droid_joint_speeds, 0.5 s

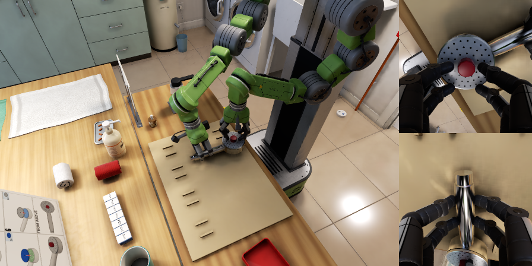R joints -30 39 31 14 48 -105 155, 535 142 31, -18 21 -96, -7 -98 -20, 21, tips 18 -19 146, 18 18 145, -18 18 146, -18 -17 146. L joints -11 -30 59 85 62 -150 -137, 400 137 62, 0 0 -100, 87 -50 0, 33, tips 18 24 147, 18 -24 147, -18 -24 146, -18 24 146. Torso joints 694. Camera 808 674 825, -29 -60 -75, -89 45 -2

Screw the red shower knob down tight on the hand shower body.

[0.00, 0.00, 0.00, 0.00, 0.00, 0.00, 0.00, 0.95, 0.000, 0.000, 0.000, 0.000, 0.000, 0.000, 0.000, 0.000, 0.000, 0.000, 0.000, 0.000, 0.03, -0.10, 0.40, -0.46, -0.26, 0.33, 1.83, 0.74, 0.000, 0.000, 0.000, 0.000, 0.000, 0.000, 0.000, 0.000, 0.000, 0.000, 0.000, 0.000, 0.000]
